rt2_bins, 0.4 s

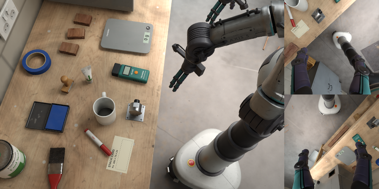R 326 10 1227, 0 0 -100, 0 100 0, 83, tips 0 -50 96, 8 49 97, -8 49 97. L 223 240 1200, 0 0 -100, 0 -100 0, 83, tips 0 50 96, 8 -49 97, -8 -49 97. Camera 19 583 1848, 33 -29 -90, -60 -80 4

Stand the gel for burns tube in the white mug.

0 128 128 95 128 128 128 0 128 128 128 128 128 128 128 128 128 128 128 95 128 128 128 0 128 128 128 128 128 128 128 128 128
